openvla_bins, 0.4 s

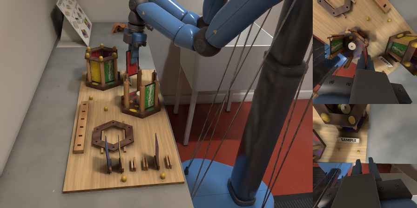R -93 -338 1344, -19 77 62, -37 -64 68, 23. L -100 -183 1147, -15 86 49, -61 -47 63, 6. Base. Camera 726, 4 -82 -58

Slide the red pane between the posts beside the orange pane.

128 128 128 128 128 128 61 126 170 157 128 128 128 0 128 128 128
